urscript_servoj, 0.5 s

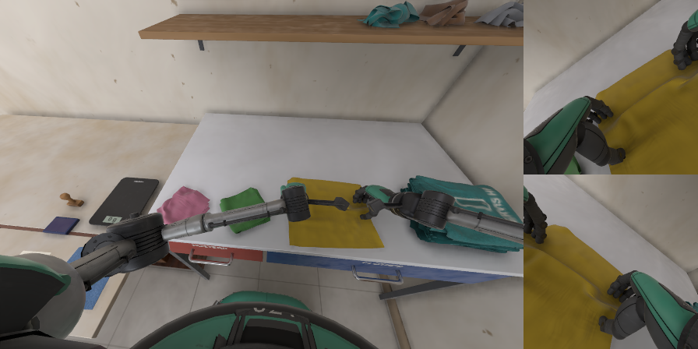R joints 81 80 -112 118 31 -33 68, 429 -285 835, 2 9 -100, 100 9 2, 43, tips 15 20 124, 21 77 125, 4 79 125, -13 77 122, -28 78 109. L joints 41 15 -73 103 5 -84 76, 416 -79 836, 1 -11 -99, -100 1 -1, 64, tips 15 -9 125, 21 -86 126, 4 -91 125, -13 -88 122, -28 -90 109. Torso joints 301. Base. Head 6 46. Camera 108 9 1352, 64 7 -76, 10 -99 -1
servoj([1.4107, 1.3963, -1.9566, 2.0648, 0.5481, -0.5728, 1.1845]) # right
rq_move(140) # right
set_thumb([0.015, 0.020, 0.124]) # right
set_index([0.021, 0.077, 0.125]) # right
set_middle([0.004, 0.079, 0.125]) # right
set_ring([-0.013, 0.077, 0.122]) # right
set_little([-0.028, 0.078, 0.109]) # right
servoj([0.7199, 0.2630, -1.2711, 1.8009, 0.0958, -1.4591, 1.3304]) # left
rq_move(84) # left
set_thumb([0.015, -0.009, 0.125]) # left
set_index([0.021, -0.086, 0.126]) # left
set_middle([0.004, -0.091, 0.125]) # left
set_ring([-0.013, -0.088, 0.122]) # left
set_little([-0.028, -0.090, 0.109]) # left
set_torso([0.301])
set_base([0.000, 0.000, 0.0000])
set_head([0.1010, 0.7987])

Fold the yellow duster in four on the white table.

servoj([1.3994, 1.3915, -1.9560, 2.0547, 0.5187, -0.5600, 1.2074]) # right
rq_move(168) # right
set_thumb([0.016, 0.025, 0.123]) # right
set_index([0.021, 0.073, 0.125]) # right
set_middle([0.004, 0.073, 0.125]) # right
set_ring([-0.013, 0.070, 0.122]) # right
set_little([-0.028, 0.072, 0.109]) # right
servoj([0.7198, 0.2605, -1.2709, 1.7884, 0.0994, -1.4521, 1.3279]) # left
rq_move(166) # left
set_thumb([0.015, -0.027, 0.123]) # left
set_index([0.021, -0.073, 0.125]) # left
set_middle([0.004, -0.077, 0.125]) # left
set_ring([-0.013, -0.076, 0.122]) # left
set_little([-0.028, -0.080, 0.109]) # left
set_base([0.000, 0.000, 0.0001])
